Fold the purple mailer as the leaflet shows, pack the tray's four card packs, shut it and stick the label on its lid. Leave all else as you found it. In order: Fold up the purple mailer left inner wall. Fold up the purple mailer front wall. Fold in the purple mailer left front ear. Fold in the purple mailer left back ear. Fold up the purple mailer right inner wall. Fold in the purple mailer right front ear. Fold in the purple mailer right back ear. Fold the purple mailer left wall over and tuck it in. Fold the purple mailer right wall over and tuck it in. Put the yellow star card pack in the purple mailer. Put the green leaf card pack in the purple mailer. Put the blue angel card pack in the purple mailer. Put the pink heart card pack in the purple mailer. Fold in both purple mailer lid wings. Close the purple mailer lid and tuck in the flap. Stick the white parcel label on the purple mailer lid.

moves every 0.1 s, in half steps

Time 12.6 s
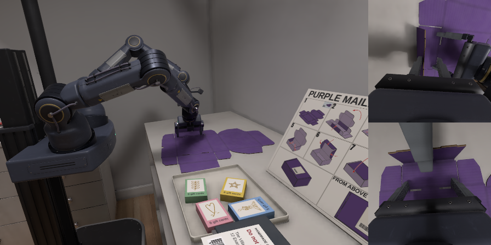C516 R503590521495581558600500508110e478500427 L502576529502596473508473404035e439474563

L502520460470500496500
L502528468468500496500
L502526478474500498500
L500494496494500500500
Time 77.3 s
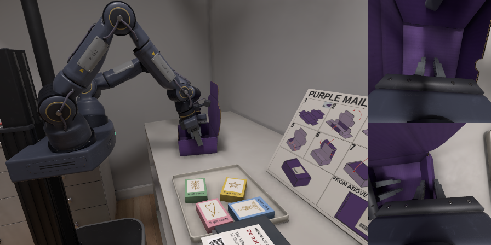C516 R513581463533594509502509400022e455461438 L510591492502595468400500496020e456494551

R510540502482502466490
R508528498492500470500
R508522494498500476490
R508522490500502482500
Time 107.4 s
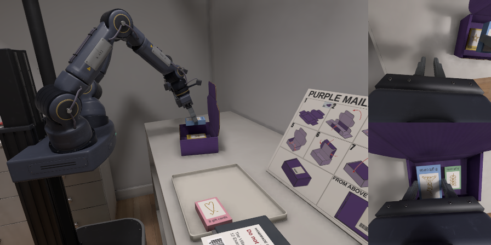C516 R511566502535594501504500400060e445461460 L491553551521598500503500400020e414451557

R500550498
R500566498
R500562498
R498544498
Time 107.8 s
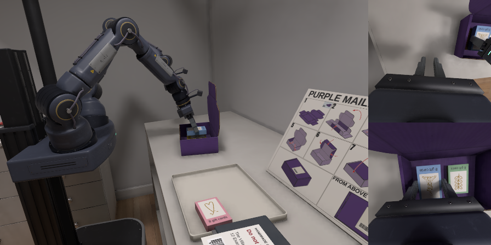C516 R511578502534594501503500400060e449467465 L491554551521598500503500400020e414451557

R498526498
R498512498500500500514
R498504498500500500512
hold
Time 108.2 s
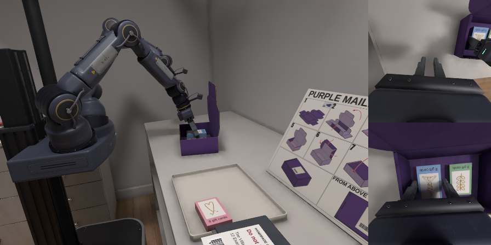C516 R511582502534594501504500400072e450469467 L491553551521598500503500400020e414451557

hold
hold
hold
R498488498e504496488
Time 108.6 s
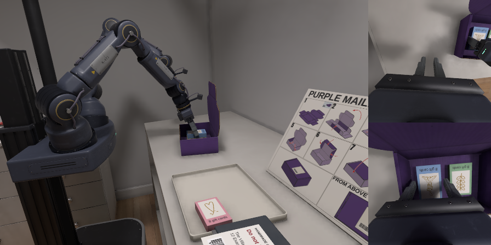C516 R511582502534594501504500400072e450469467 L491554551521598500503500400020e414451557

R498466498
R500438488
R498410472500500500503
R498416440
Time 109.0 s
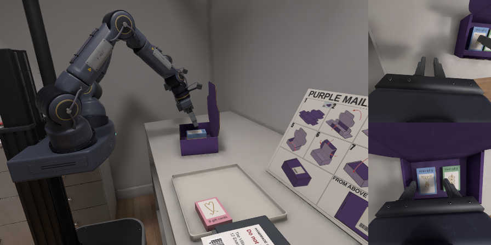C516 R511567498535594501504500400072e447462460 L491553551521598500503500400020e414451557

R498448400
R497480374500510500500
R497494368500526500500
R497496368500536500500
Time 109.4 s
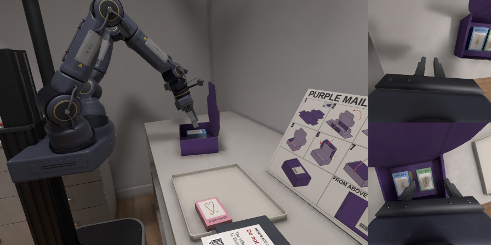C516 R511563471534594497491500400075e443453445 L491553551521598500503500400020e414451557

R497496368500540500500
R499496364500544500500
R501496366500542502500
R503498368500542502500
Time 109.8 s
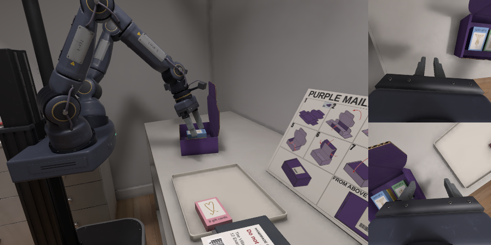C516 R511562442531594487460501408075e441450435 L491553551521598500503500400020e414451557

R503502368498542500500
R503504368498542500500
R503506366500542500500
R501510366500542500500
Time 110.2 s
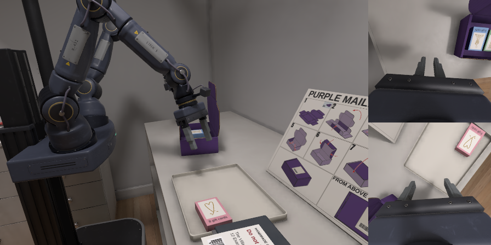C516 R512563413525594478433500425075e443451427 L491553551521598500503500400020e414451557

R501510368498542500500
R501510368498544500500
R501512372500542498500e530524456
R501518370500542498500
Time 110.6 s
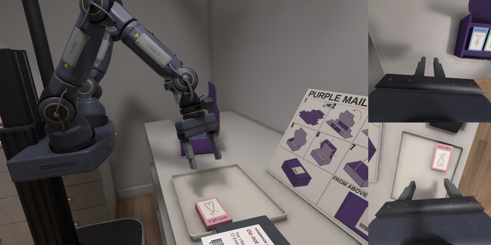C516 R513566384517594471413500451075e448455419 L491553551521598500503500400020e414451557

R501528372500542500500
R500534396498536500500
R498532428498526500500
R498520462500514498500
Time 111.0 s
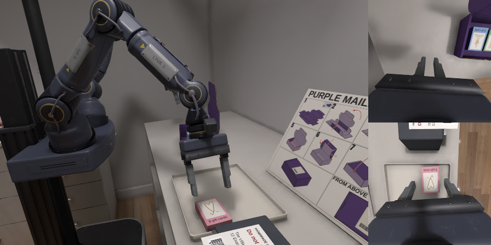C516 R513574364509594467404500473075e456464411 L491553551521598500503500400020e414451557

R498508486500506498500
hold
hold
hold
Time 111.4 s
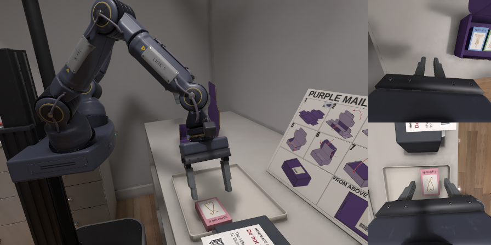C516 R513574363509594467403500474075e457465411 L491553551521598500503500400020e414451557

R498532504
R496564508
R496566506
R498544504
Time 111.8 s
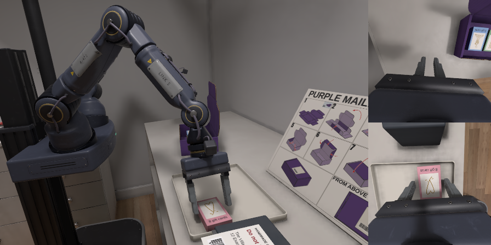C516 R513585364509594467403500474075e462471411 L491553551521598500503500400020e414451557

R498524502
R498512500500500500477
R498504500
hold
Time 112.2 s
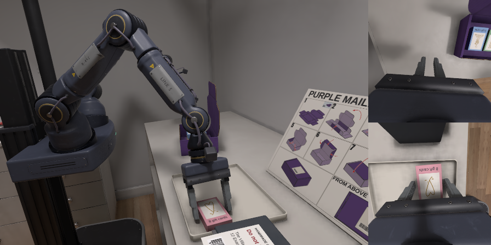C516 R513589365509594467403500474075e464474411 L491553551521598500503500400020e414451557

hold
hold
hold
R498496500
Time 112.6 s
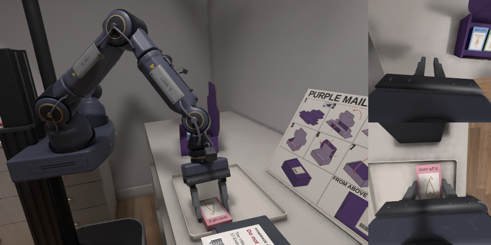C516 R513589365509594467403500474060e464474411 L491553551521598500503500400020e414451557

R498484500
R498466500
R498428506
R498400520500498500500
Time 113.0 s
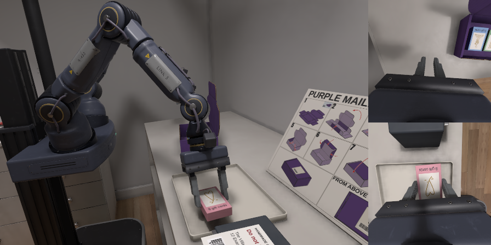C516 R513578365509594467404500474060e460469412 L491553551521598501503500400020e414451557

R496416560500486500500
R496446596500474500500
R496472614500462500500
R498484624500450500500
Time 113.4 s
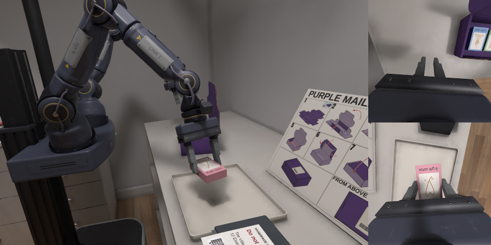C516 R512567386517594470412500453060e451457419 L491553551521598500503500400020e414451557

R498488626500446500500
R498488628500446500500
R497488626500446500500e476482520
R497488626500446500500e480486516
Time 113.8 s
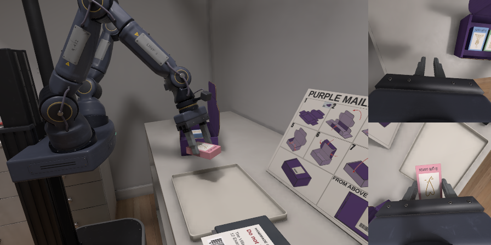C516 R513565410526594478434500425060e444452426 L491553551521598500503500400020e414451557

R495490626500446500500
R495492626500446500500
R497494626500448500500
R497498628500446502500
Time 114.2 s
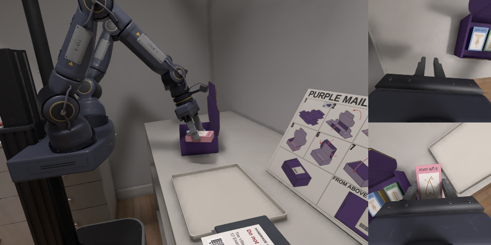C516 R512564442533594491475500403060e442450431 L491553551521598500503500400020e414451557

R497502626502446500500
R496504624502452500500
R498508624500470500500
R498512618
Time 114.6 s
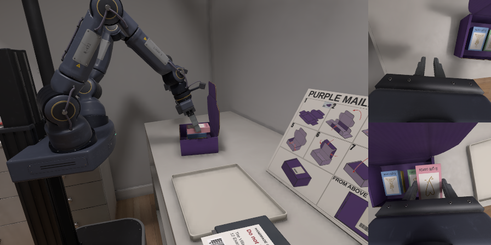C516 R512565469534594500503499400060e445453438 L491553551521598500503500400020e414451557

R498510590502498500500
R498506558
R500502526
hold
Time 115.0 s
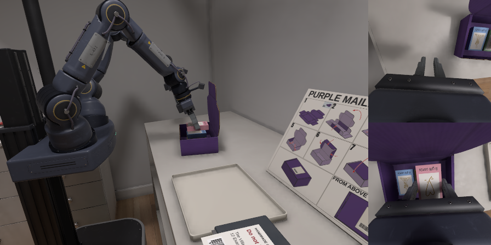C516 R512567480534594501503500400060e446456447 L491553551521598500503500400020e414451557

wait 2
R498498498
hold
R498498496
hold
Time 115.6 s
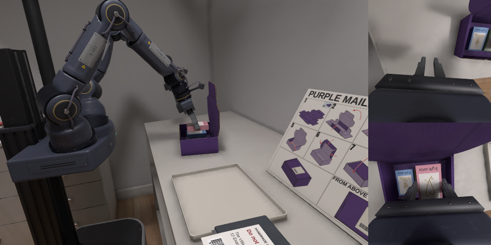C516 R512567480534594501503500400060e446456447 L491553551521598500503500400020e414451557

R498500496
hold
hold
R498532498 L508486486486484514516
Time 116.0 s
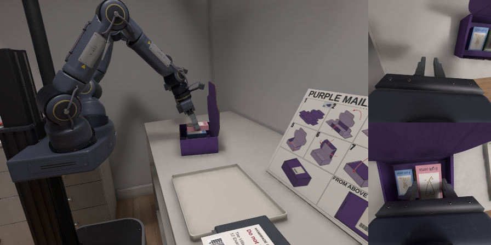C516 R512568480534594502503500400060e446456447 L491553551520598500504499400020e414451557

R498564498 L518474474472466528500
R500570498 L522470468466460532500
R498554500 L522468466464460532500
R496532498 L520466466464460532500
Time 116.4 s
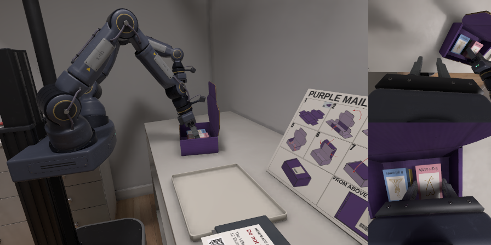C516 R512581479534594501503500400060e451463454 L496547544499597477536479409036e423456558

R496520498500500498514 L522466468464460532500
R498508500500500500512 L524466468466460532500
R498496500 L524466468466462530500
R500474498 L524464466464460530500
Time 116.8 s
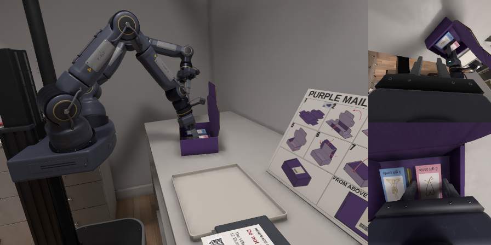C516 R512582479534594501503500400073e452464455 L502539537488586451567470432036e433464560

R498456498500500496500 L526464468464460532500
R496464498500500482500 L526462468464460532500
R494486500500500468460 L528462468464460532500
R490496500502500462460 L530462470466460532500
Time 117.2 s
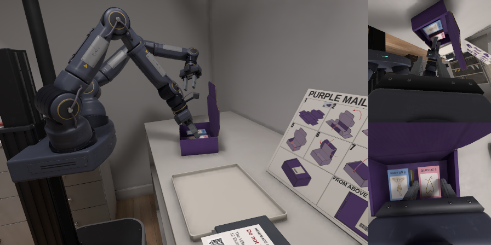C516 R511577479546589501503500400058e443460463 L507532531487569429588474459036e439473563

R492494500502500460462 L532464472466462530500
R494492498502500458500 L534464470464460530500
R494490498502500460500 L540468472466460530500
R498500498500500476500 L554476470472468526500
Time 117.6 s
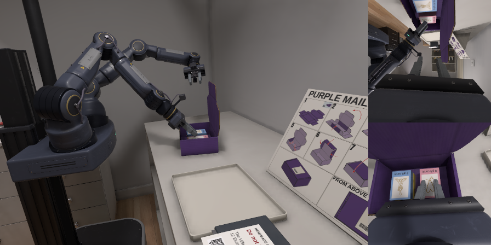C516 R510576480571571503504500400020e420475495 L516524525499544410600493495036e441478565

R500512498500500490500 L568484470480476518500
R502518496e496532520 L564492474490486508500
R498516498e500524514 L548498484496496502500
R496514498e504518508 L524498492
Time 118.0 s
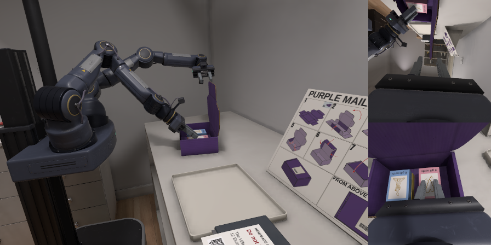C516 R510579479573569503504500400020e417483500 L529523521503537407600500503036e450489562

R496516498e506516506
Re506514504
hold
hold
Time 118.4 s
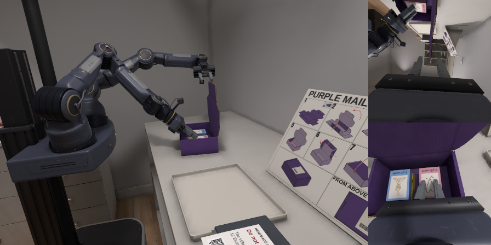C516 R510579480573568503504500400020e416485501 L529523520503537407600499503036e451490561

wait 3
L498498496
L498496494
hold
hold
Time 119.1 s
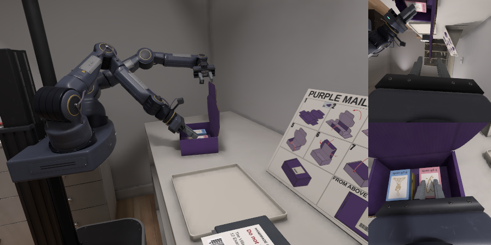C516 R510579480573568503504500400020e416485501 L529523520503537407600499503036e451490561

hold
L498506482
L498512466500498500488
L498514458
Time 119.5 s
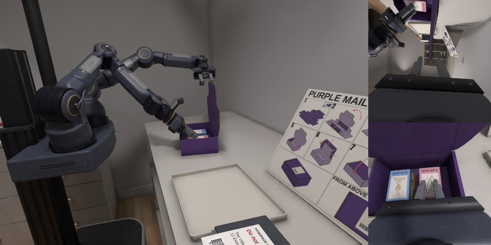C516 R510579480573568503504500400020e416485501 L529524517504537407600499504036e450489560

L500512462500500500464
R498516496 L500508476
L500502490
L498498498
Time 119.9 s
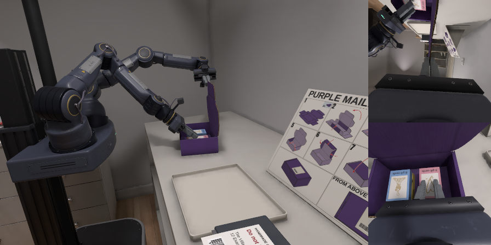C516 R510579480573568503504500400020e416485501 L529526512504537407600499504002e451488559

L496498498502500496500
L490498498502500480500
L484500498502498462500
L478504498504498442500
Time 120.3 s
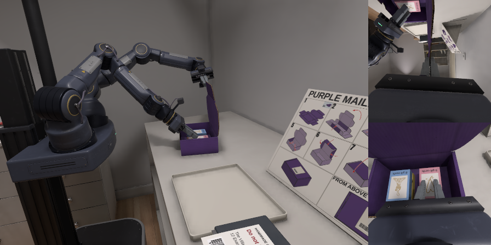C516 R510579480574568503504500400020e416485502 L527526512511536407598479504002e447483562

L474508498504500426500
L472514496504500416500
L474518496504500416500
L480518498504500430500
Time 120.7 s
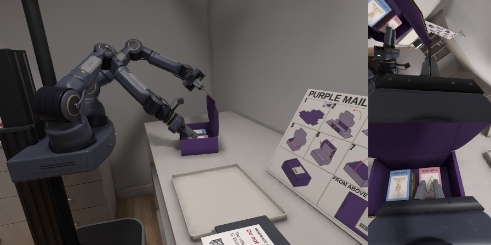C516 R510579480574568503504500400020e416485502 L521529511531526408569428503002e435477573

L488516498502500448500
L490514498502500454500
L490516496502500452500
L492522496502502438500
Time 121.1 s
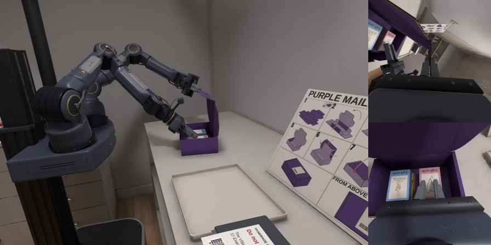C516 R510579480574568503504500400020e416485501 L519532511538516409543410502002e432482580

L494530496504502422500
L496534496504502414500
L500534498504502414500
L506532498504502414500
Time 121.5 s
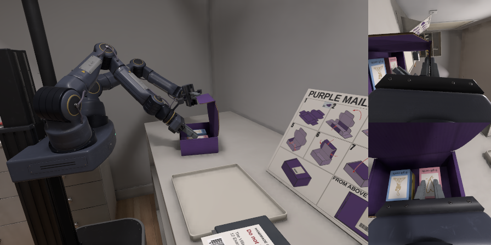C516 R510579480574568503504500400020e416485501 L518540511540491409475403499002e432502590

L512530498504502416500
L516528498504500420500
L518524498504500424500
L516518498504498436500
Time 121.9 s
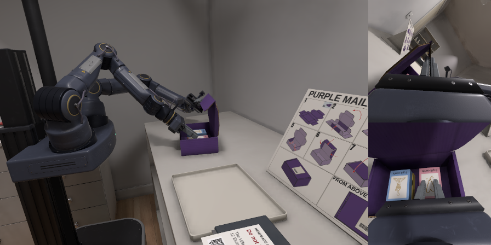C516 R510579480573568503504500400020e416485501 L522546511528472408426433498002e439524588

L514512498502498450500
L510506498500498472500
L502498498500498500500
L490488498498498538500
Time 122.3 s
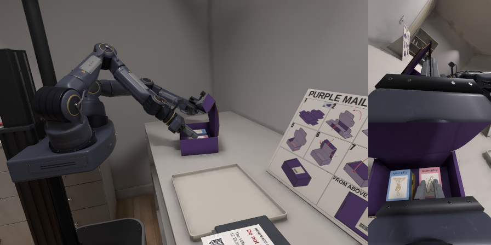C516 R510579480574568503504500400020e416485501 L523547512525470408419442497002e442531584

L480478498496498572500
L476470496496498590500
L478464496496500598500
L486462496496502596500
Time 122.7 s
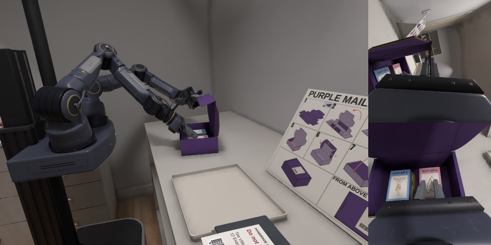C516 R510579480574568503504500400020e416485502 L518540511541491409474403498002e433510592

L492462496496502590500
L498466496496502584500
L502470496494502570522
L502482498496500540500
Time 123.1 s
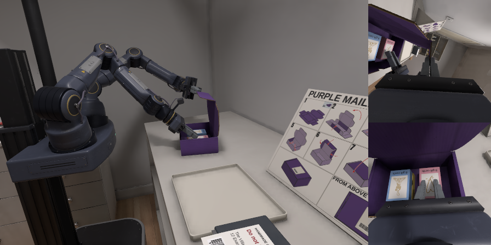C516 R510579480574568503504500400020e416485501 L518534511539512409531405501002e431487584

hold
hold
hold
L500498496500500500500
R496512496 L498498500
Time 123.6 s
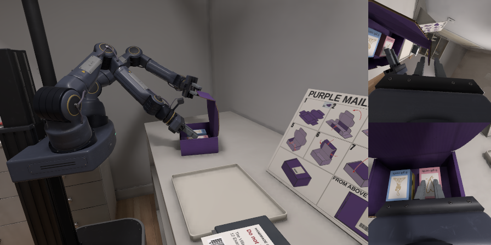C516 R510579480574568503504500400020e416485501 L518534511539513409533406501024e431485583

R496496496 L490496518
R496476494498500506536 L480494536502504496532
R490450482488490514500 L478496534514518482500
R482436468476480524500 L482500524526534468500
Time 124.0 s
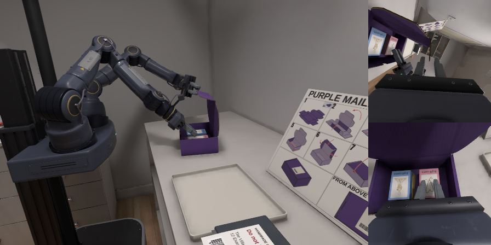C516 R509574478570572502507496400020e418474494 L516533518535514407528404496024e429484585

R482442456470474530500 L486502514530542462500
R488452454468472530500 L488504514528540464500
R492456446464470532500 L492502516530540462500
R494458438462468534500 L494500518530540460500
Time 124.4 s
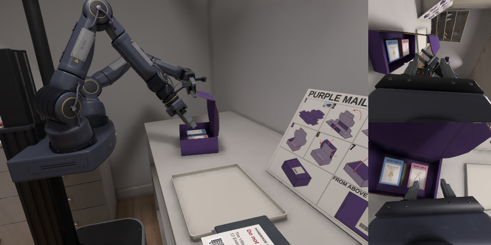C516 R506563469552585495530477407056e432450455 L513534522512529405495405470056e434486581

R494460432462466536500 L498500520532542460500
R492464430462466536500 L500500520532544460500
R500468444476466528500 L502500516526538466500
R510470466496468518500 L502500514520528474500
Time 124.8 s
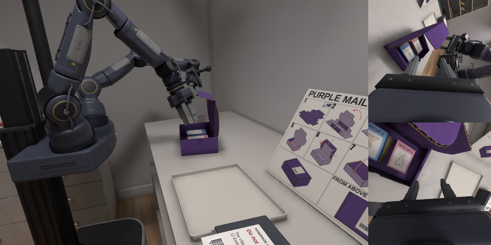C516 R506555455533593484559467426056e437448432 L514534526495548412458420458056e440487575

R516470476508470510500 L502500510518522478500
R516470480512472508500 L502498508516520480500
R516470480512472506500 L502500508516522480500
R516472480512472506500 L504500510516522480500
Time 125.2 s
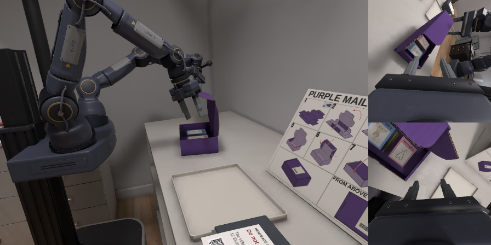C516 R510548450529596498575476439056e436448419 L515534529490560421438433458056e443487571

R516470480512470506500 L504500510516522478500
R518468480512470506500 L504500510516522478500
R530466480516462510500 L508500512520526474500
R548460482520450514500 L514502514528536466500
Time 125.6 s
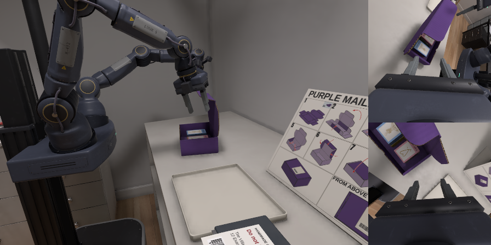C516 R515541446522597513589486457056e437450409 L516534531488572431421451463056e445486567

R564468492524442514500 L520502514532542460500
R570482510524440514500 L520504514532542458500
R560494518520450512500 L524504514532542458500
R540500516514466506500 L526504508530540462500
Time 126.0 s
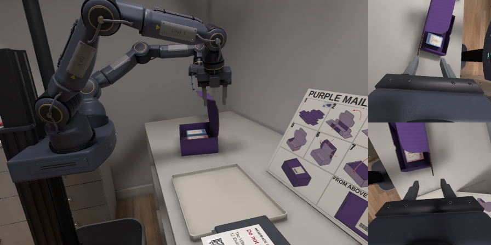C516 R529537447501594534600500496056e454464406 L522535534494588453402485484056e446482561

R520500510508482502500 L530504502522530472500
R506498504 L534506498
L528506496
hold
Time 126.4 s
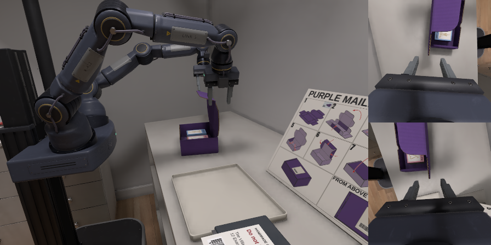C516 R532537448497593538600501504056e458468406 L529537534499593462400498497056e450484555

hold
hold
hold
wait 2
R500500502 L496500502
